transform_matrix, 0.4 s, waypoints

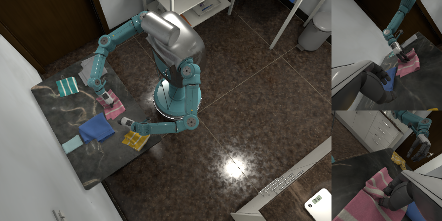R 581 -33 766, 0 0 -100, -5 100 0, 2, tips 15 33 125, 22 48 125, 4 50 125. L 586 192 853, 17 -29 -94, -47 82 -34, 31, tips 15 -24 125, 21 -69 126, 4 -70 125. Base. Camera 637 798 2409, -19 -31 -93, -81 58 -3
right matrix: -0.999 -0.048 0.002 0.581 -0.048 0.999 -0.005 -0.033 -0.002 -0.005 -1.000 0.766; gripper: 0.002; thumb: 0.015 0.033 0.125; index: 0.022 0.048 0.125; middle: 0.004 0.050 0.125
left matrix: -0.867 -0.468 0.171 0.586 -0.499 0.817 -0.291 0.192 -0.004 -0.338 -0.941 0.853; gripper: 0.031; thumb: 0.015 -0.024 0.125; index: 0.021 -0.069 0.126; middle: 0.004 -0.070 0.125
base: 0.000 0.000 0.000

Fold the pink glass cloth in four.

right matrix: -0.999 -0.048 -0.001 0.581 -0.048 0.999 -0.003 -0.033 0.001 -0.003 -1.000 0.771; gripper: 0.000; thumb: 0.016 0.047 0.121; index: 0.021 0.040 0.122; middle: 0.005 0.047 0.123
left matrix: -0.867 -0.468 0.171 0.586 -0.498 0.817 -0.291 0.192 -0.003 -0.337 -0.941 0.852; gripper: 0.030
